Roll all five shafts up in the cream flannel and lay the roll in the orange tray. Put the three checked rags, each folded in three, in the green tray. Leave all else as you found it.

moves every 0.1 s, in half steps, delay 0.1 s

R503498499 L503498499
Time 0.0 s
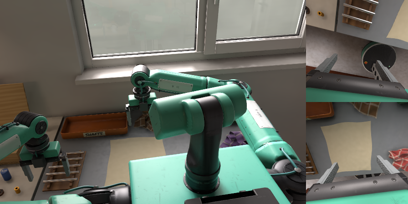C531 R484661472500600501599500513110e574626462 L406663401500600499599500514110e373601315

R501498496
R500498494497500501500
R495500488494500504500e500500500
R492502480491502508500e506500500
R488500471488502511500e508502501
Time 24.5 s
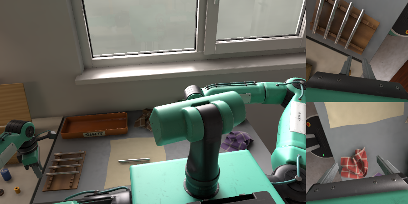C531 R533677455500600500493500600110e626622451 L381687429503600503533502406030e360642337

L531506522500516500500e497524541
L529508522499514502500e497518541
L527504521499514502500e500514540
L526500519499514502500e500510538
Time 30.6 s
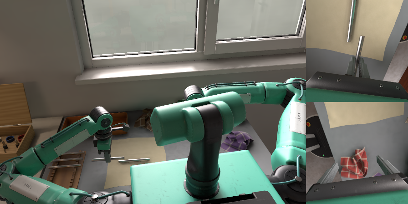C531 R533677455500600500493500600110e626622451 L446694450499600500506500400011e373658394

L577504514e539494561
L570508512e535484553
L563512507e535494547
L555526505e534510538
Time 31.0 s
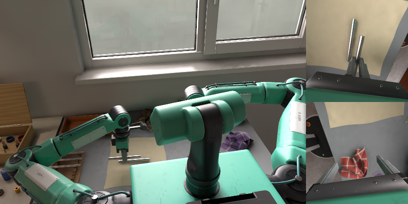C531 R533677455500600500493500600110e626622451 L463696453499600500506500400011e383657408

L546540502
L530540499
L513534498
L503524499
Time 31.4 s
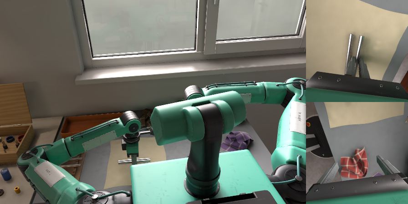C531 R533677455500600500493500600110e626622451 L471704454500600500506500400011e389661414

L499514497
L499504497
L501500498
hold
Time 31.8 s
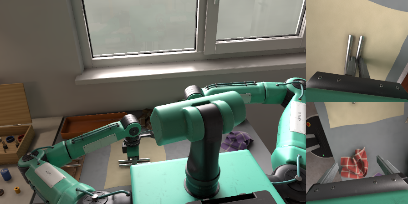C531 R533677455500600500493500600110e626622451 L471707454500600500506500400011e389663413

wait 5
L498500499
hold
hold
hold
L501500498500502500510
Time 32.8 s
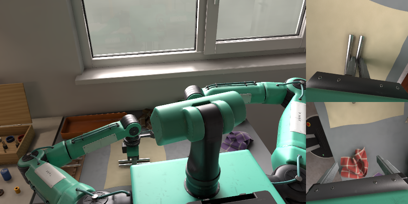C531 R533677455500600500493500600110e626622451 L471707454500600500506500400011e389663413

L501500498500502500506
hold
L501498498
hold
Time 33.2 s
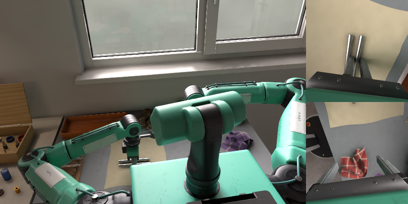C531 R533677455500600500493500600110e626622451 L471707454500600500505500400017e389663413

hold
hold
hold
hold
hold
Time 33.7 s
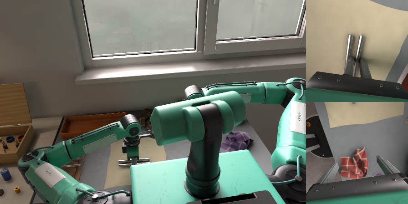C531 R533677455500600500493500600110e626622451 L471707454500600500505500400017e389663413

hold
hold
hold
hold
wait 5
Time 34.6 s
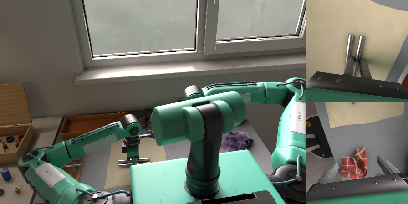C531 R533677455500600500493500600110e626622451 L471707454500600500505500400017e389663413

hold
hold
hold
hold
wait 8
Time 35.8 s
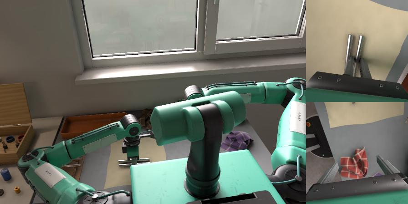C531 R533677455500600500493500600110e626622451 L471707454500600500505500400017e389663413

hold
hold
hold
hold
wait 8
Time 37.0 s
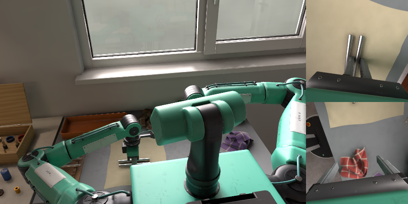C531 R533677455500600500493500600110e626622451 L471707454500600500505500400017e389663413

hold
hold
hold
hold
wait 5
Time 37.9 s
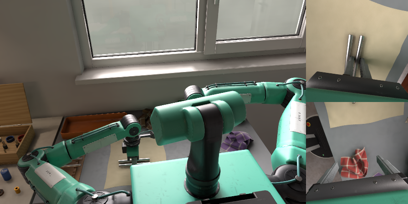C531 R533677455500600500493500600110e626622451 L471707454500600500505500400017e389663413

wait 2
L501490498
L501478498
L494464498
L484452499502500501504
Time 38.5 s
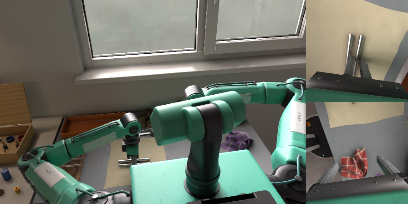C531 R533677455500600500493500600110e626622451 L471704454500600500505500400017e389662414

L454448500
L426450502
L414466500
L413486497498500499504
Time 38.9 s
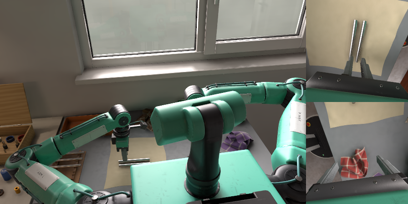C531 R533677455500600500493500600110e626622451 L459694454500600501505501400021e383656408

L411496495
L409496494500498500500
L405496495e461488431
L401496494e464484430
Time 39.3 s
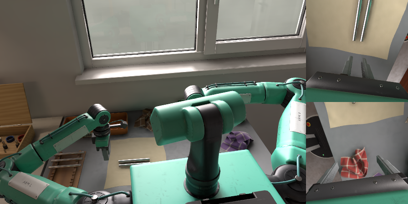C531 R533677455500600500493500600110e626622451 L439693454500600500506500400025e373655394

L404496492
L406496491501500503503
L411498490
L417498490500500500500
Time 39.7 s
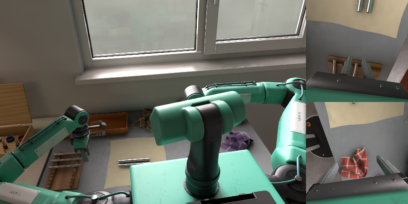C531 R533677455500600500493500600110e626622451 L418693453500600501506501400028e366652379

L425498491
L432500489
L440516489
L449530490
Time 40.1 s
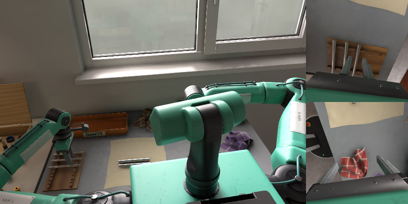C531 R533677455500600500493500600110e626622451 L401693451500600500506500400028e363650368

L470536495
L489534496
L500526500
L503518499
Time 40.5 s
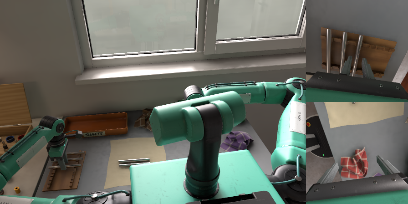C531 R533677455500600500493500600110e626622451 L395701450500600500506500400028e362651364

L503508499
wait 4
L503496499
hold
hold
hold
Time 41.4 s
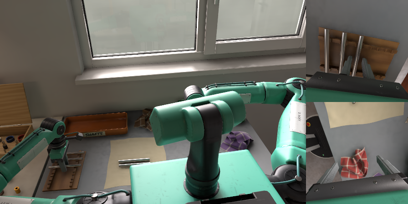C531 R533677455500600500493500600110e626622451 L395703450500600500506500400028e362652364

L503498499500500500486
hold
hold
hold
L503498499500500500486
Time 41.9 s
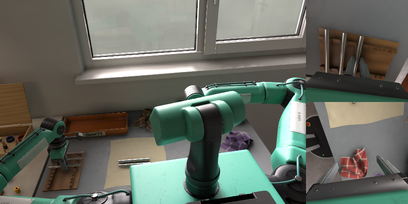C531 R533677455500600500493500600110e626622451 L396703450500600500506500400014e362652364

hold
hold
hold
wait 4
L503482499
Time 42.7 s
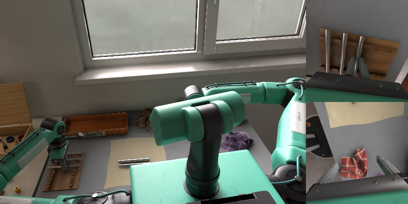C531 R533677455500600500493500600110e626622451 L396703450500600500506500400011e362652364

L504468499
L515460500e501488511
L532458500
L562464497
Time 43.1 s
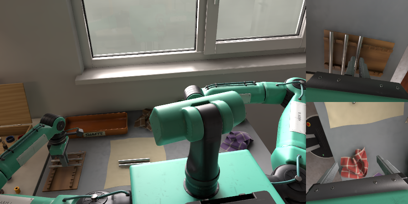C531 R533677455500600500493500600110e626622451 L398697450500600500506500400012e362650365

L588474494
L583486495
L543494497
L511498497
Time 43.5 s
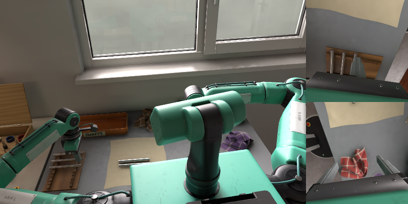C531 R533677455500600500493500600110e626622451 L413693450500600500506500400000e363651372

hold
L501498498500500500517
hold
hold
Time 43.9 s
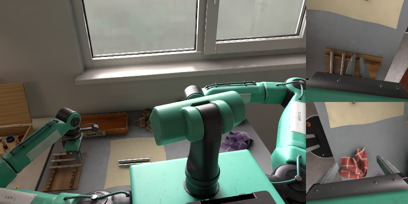C531 R533677454500600500493500600110e626622451 L413693450500600500506500400017e364651372

hold
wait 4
L503488499
L503476499
L492462498
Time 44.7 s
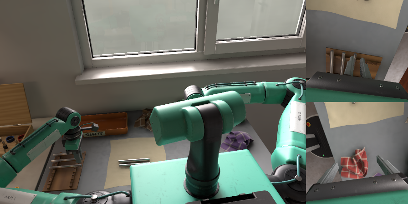C531 R533677455500600500493500600110e626622451 L413691450500600500506500400017e364651372

L478450497500500500505
L450446499
L431454505500500500504
L454492525
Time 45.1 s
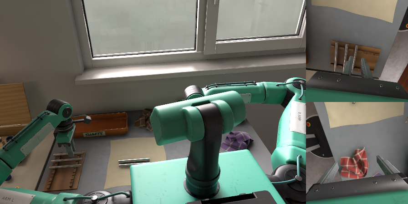C531 R533677455500600500493500600110e626622451 L405681450500600500506500400026e363648371

L489532547
L508560553
L505570544
L481560519
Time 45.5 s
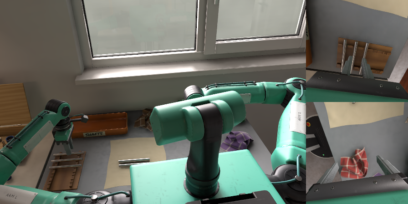C531 R533677455500600500493500600110e626622451 L402689459500600500506500400026e364650375

L460544500502500501503
L464536493
L485532495e498500493
L499526497
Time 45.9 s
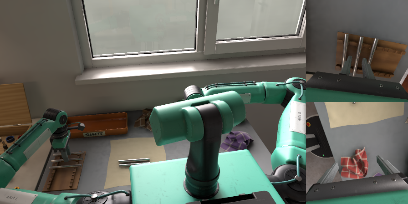C531 R533677454500600500493500600110e626621451 L395700460500600500506500400029e364653374

L503516499
L503508499
hold
hold
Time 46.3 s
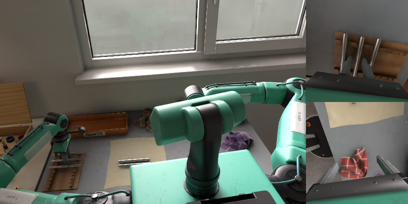C531 R533677455500600500493500600110e626622451 L395703460500600500506500400029e364653373

L503498499499500502485
hold
L501496498500500500500
L501496498
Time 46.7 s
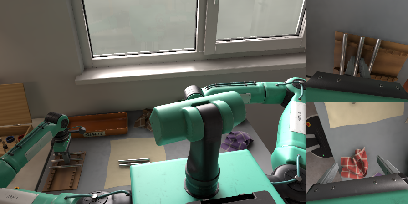C531 R533677455500600500493500600110e626622451 L395703460500600500506500400014e364653373

hold
L503498499500500500486
hold
hold
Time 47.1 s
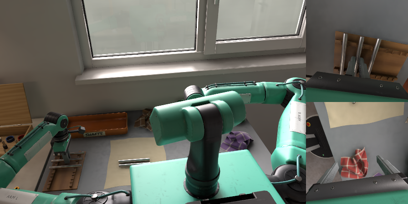C531 R533677455500600500493500600110e626622451 L395703460500600500506500400011e364653373

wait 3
L503482499
L507468498
L516458497
L532458491
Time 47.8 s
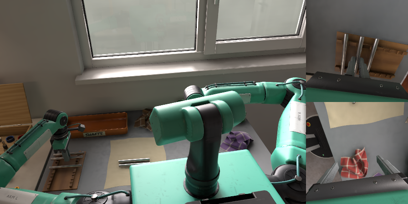C531 R533677455500600500493500600110e626622451 L396699460500600500506500400011e364653373

L562464484
L590474476
L598486475
L596494476
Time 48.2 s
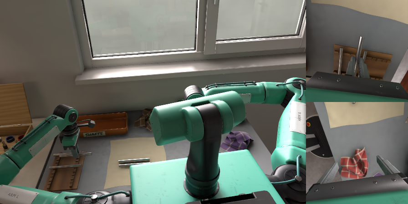C531 R533677455500600500493500600110e626622451 L411693457500600500506500400011e365652376

L595498472
L594500469e514504536
L594500469e520504544
L596500470e522508549
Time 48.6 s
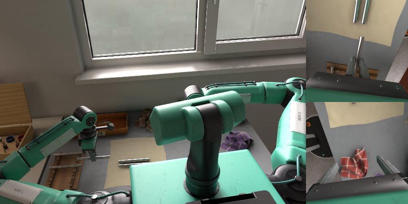C531 R533677455500600500493500600110e626621451 L431693450500600500506500400011e368653383

L595504472e525514552
L593504473e534514559
L587504477e536512560
L581506482e536512558
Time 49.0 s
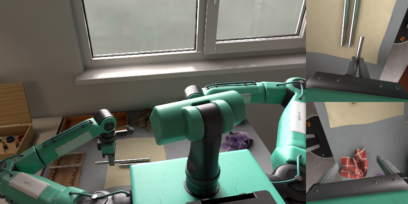C531 R533677455500600500493500600110e626621451 L451694444500600500506500400011e373655394

L571508487
L563512493
L558526497
L550540501502502501500
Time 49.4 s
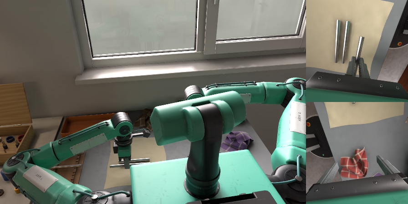C531 R533677455500600500493500600110e626622451 L466697442500600500506500400011e381658406

L531542502
L513534500
L503524499
L501516498
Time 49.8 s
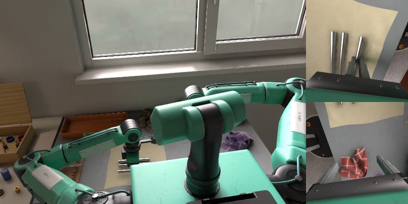C531 R533677455500600500493500600110e626622451 L472706443500600500505500400011e386663411

L501506498
hold
hold
L501500498500500500510
L501500498500500500506
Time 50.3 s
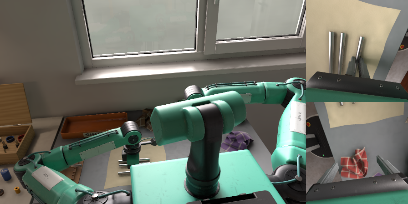C531 R533677455500600500493500600110e626622451 L472707442500600500505500400011e386664410

hold
hold
hold
hold
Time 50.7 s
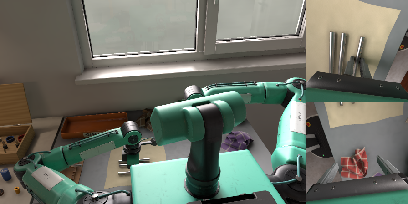C531 R533677455500600500493500600110e626622451 L472707442500600500505500400017e386665410

hold
hold
hold
hold
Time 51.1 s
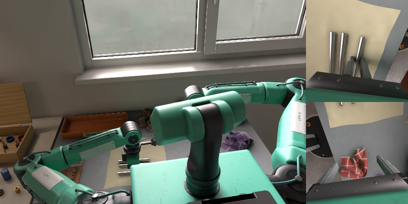C531 R533677455500600500493500600110e626622451 L472707442500600500505500400017e386665410

L501490498
L498480499
L494464500
L484452499500500500504
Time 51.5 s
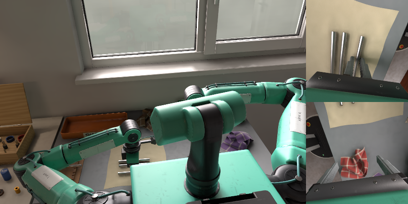C531 R533677455500600500493500600110e626622451 L471705443500600500505500400017e386664410

L454448500
L428450502
L418466507
L420486514500500500503
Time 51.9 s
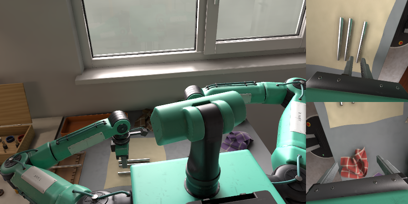C531 R533677455500600500493500600110e626622451 L460694443500600500505500400021e380658404

L421496525e468486450
L418496535
L416496545500498500500
L415496550
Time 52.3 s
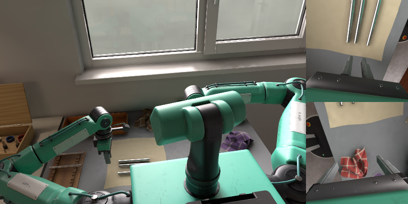C531 R533677455500600500493500600110e626622451 L442693450500600500505500400024e372655393

L414496552
L417496551499500502503
L419498550
L420498548
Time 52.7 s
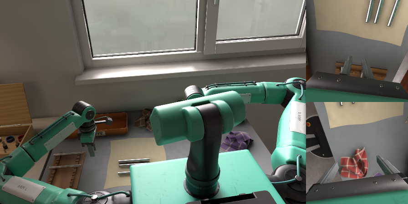C531 R533677455500600500493500600110e626622451 L423693462500600499506499400027e370654389

L425496539
L430496530e497488497
L436498517e495492490
L440502504e493498483
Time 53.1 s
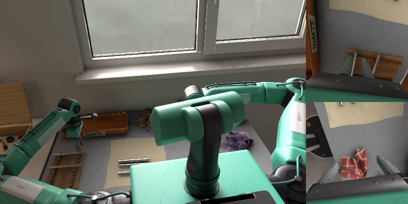C531 R533677455500600500493500600110e626622451 L407693470500600499506499400027e369652387

L444516497
L452532493
L470536495
L489534496
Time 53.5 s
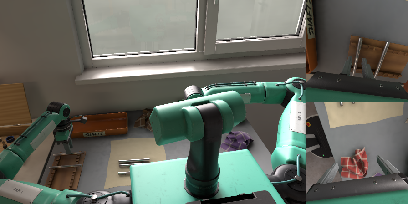C531 R533677454500600500493500600110e626621451 L395698470500600499506499400027e367653383

L501526498
L503516499
L503506499
hold
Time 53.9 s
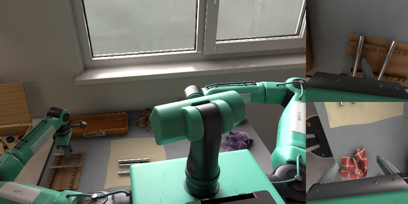C531 R533677455500600500493500600110e626621451 L394703470500600500506500400027e367655382

hold
L503498499500500500487
L504498499500500500473
hold
L504500499
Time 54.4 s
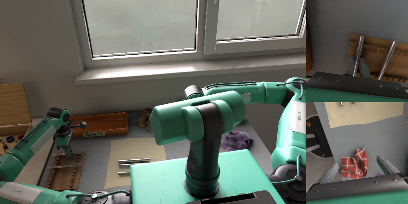C531 R533677455500600500493500600110e626621451 L394704470500600500506500400011e367655382

hold
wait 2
L503486499
L505472497
L509460497
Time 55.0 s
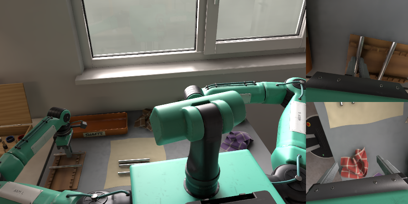C531 R533677455500600500493500600110e626621451 L395703470500600499506499400011e367655382

L518458495
L546462487
L575472476
L589480470
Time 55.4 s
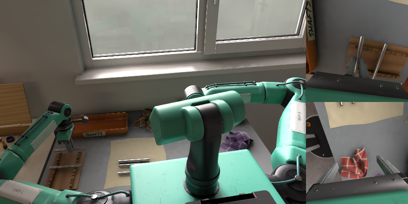C531 R533677455500600500493500600110e626621451 L400695469500600500506500400011e367653383

L592486469e508500520
L592494469e508496521
L592498469e509500524
L593500467e512510527
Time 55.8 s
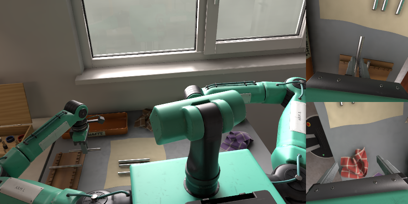C531 R533677455500600500493500600110e626621451 L419693462500600500506500400011e369652386

L593500465
L594502463
L591502466
L588504469
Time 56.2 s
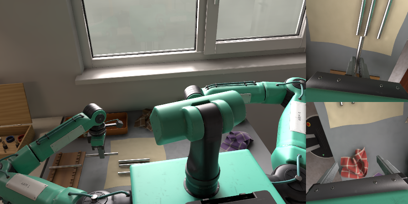C531 R533677455500600500493500600110e626621451 L439693455500600500506500400011e372655393

L584504472
L576506478
L570508485
L566514492e534510544
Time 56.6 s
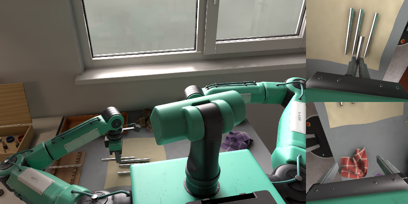C531 R533677455500600500493500600110e626621451 L457695449500600500506500400011e379657403

L559522498
L546530500
L531538502
L515536500
